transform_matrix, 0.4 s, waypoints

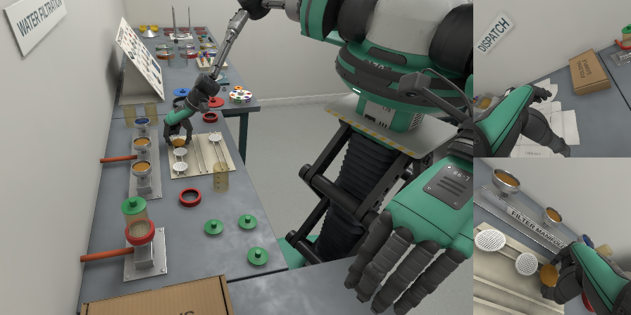R 385 -459 22, 1 -1 -100, 90 -43 2, 27, tips 15 17 124, 15 73 126, 6 43 69, -10 41 61, -21 40 55. L 440 270 287, 1 0 -100, -100 0 -1, 96, tips 15 12 123, 21 -106 124, 4 -106 125, -13 -107 122, -28 -104 102. Camera 714 330 585, -48 -64 -60, -82 57 3
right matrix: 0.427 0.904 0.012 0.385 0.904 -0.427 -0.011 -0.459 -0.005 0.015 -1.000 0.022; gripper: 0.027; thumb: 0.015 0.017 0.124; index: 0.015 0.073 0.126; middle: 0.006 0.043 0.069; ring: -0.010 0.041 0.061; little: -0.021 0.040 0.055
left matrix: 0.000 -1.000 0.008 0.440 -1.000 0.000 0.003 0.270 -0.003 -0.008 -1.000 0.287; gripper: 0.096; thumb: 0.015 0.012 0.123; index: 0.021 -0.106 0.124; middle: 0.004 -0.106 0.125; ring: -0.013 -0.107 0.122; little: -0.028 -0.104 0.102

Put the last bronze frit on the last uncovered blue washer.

right matrix: 0.427 0.904 0.012 0.397 0.904 -0.427 -0.011 -0.473 -0.005 0.016 -1.000 0.070; gripper: 0.012; thumb: 0.015 0.021 0.124; index: 0.016 0.068 0.125; little: -0.021 0.040 0.056
